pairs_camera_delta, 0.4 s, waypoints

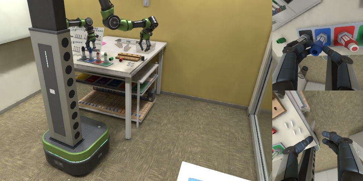R 70 -347 1804, -2 90 45, 75 31 -59, 24, tips 0 -21 145, 12 20 147, -12 20 147. L -418 -378 1970, -20 79 58, 74 51 -44, 23, tips 0 21 145, 12 -20 146, -12 -19 146. Base. Camera 1437, 2 -89 -45

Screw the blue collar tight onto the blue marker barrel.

R: position x=+0 y=+0 z=+0 grip=-1 thumb thumb_x=+0 thumb_y=+0 thumb_z=+0 index index_x=+0 index_y=+0 index_z=-1 middle middle_x=+0 middle_y=+0 middle_z=+0 | L: position x=-2 y=+1 z=-1 rotation rx=-1.3 ry=+51.3 rz=+25.9 grip=-16 thumb thumb_x=+0 thumb_y=-10 thumb_z=-2 index index_x=+0 index_y=+7 index_z=-2 middle middle_x=+0 middle_y=+8 middle_z=-2 | base forward=+0 left=+0 turn_left=+0.0
